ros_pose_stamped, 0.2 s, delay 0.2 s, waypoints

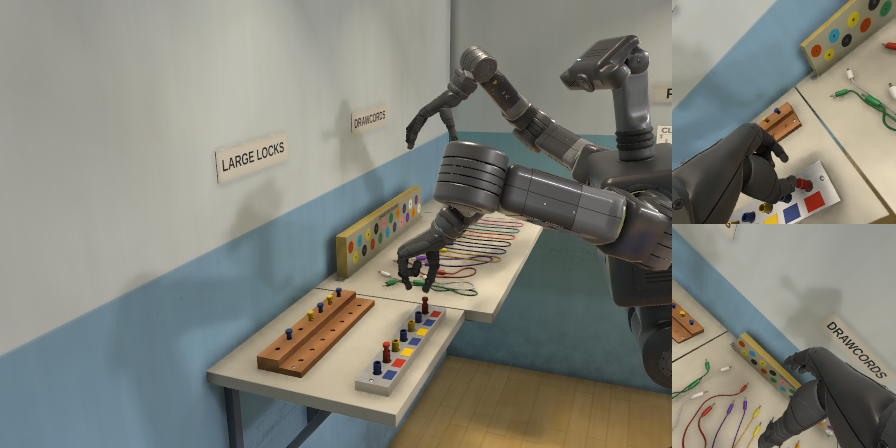R 479 -294 325, 0 0 -100, 100 0 0, 96, tips 15 -12 123, 21 106 124, 4 106 125, -13 107 122, -28 104 102. L 467 50 80, 3 1 -100, -99 13 -3, 11, tips 15 -28 125, 15 -65 126, 7 -43 71, -10 -40 62, -21 -40 57. Base. Camera 266 1295 583, 28 -92 -28, -96 -28 -4
right_pose: {position: {x: 0.4789, y: -0.2940, z: 0.3249}, orientation: {x: 0.707, y: 0.707, z: 0.001, w: 0.001}}
right_gripper: {position: 0.0960}
right_thumb: {thumb_x: 0.0149, thumb_y: -0.0121, thumb_z: 0.1231}
right_index: {index_x: 0.0211, index_y: 0.1057, index_z: 0.1242}
right_middle: {middle_x: 0.0039, middle_y: 0.1063, middle_z: 0.1253}
right_ring: {ring_x: -0.0125, ring_y: 0.1067, ring_z: 0.1216}
right_little: {little_x: -0.0282, little_y: 0.1044, little_z: 0.1022}
left_pose: {position: {x: 0.4665, y: 0.0495, z: 0.0795}, orientation: {x: -0.660, y: 0.752, z: -0.005, w: 0.015}}
left_gripper: {position: 0.0109}
left_thumb: {thumb_x: 0.0148, thumb_y: -0.0283, thumb_z: 0.1247}
left_index: {index_x: 0.0152, index_y: -0.0652, index_z: 0.1256}
left_middle: {middle_x: 0.0067, middle_y: -0.0431, middle_z: 0.0712}
left_ring: {ring_x: -0.0098, ring_y: -0.0396, ring_z: 0.0618}
left_little: {little_x: -0.0214, little_y: -0.0397, little_z: 0.0565}
base: {forward: 0.0000, left: 0.0000, turn_left: 0.000}

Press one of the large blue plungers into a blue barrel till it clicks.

right_pose: {position: {x: 0.4795, y: -0.2937, z: 0.3248}, orientation: {x: 0.707, y: 0.707, z: -0.001, w: 0.000}}
right_thumb: {thumb_x: 0.0149, thumb_y: -0.0120, thumb_z: 0.1231}
left_pose: {position: {x: 0.5641, y: 0.0361, z: 0.0795}, orientation: {x: -0.656, y: 0.754, z: -0.008, w: 0.011}}
left_thumb: {thumb_x: 0.0149, thumb_y: -0.0285, thumb_z: 0.1247}
left_index: {index_x: 0.0151, index_y: -0.0646, index_z: 0.1255}
left_middle: {middle_x: 0.0064, middle_y: -0.0434, middle_z: 0.0738}
left_ring: {ring_x: -0.0098, ring_y: -0.0399, ring_z: 0.0654}
left_little: {little_x: -0.0213, little_y: -0.0394, little_z: 0.0586}
base: {forward: 0.0002, left: 0.0000, turn_left: 0.000}
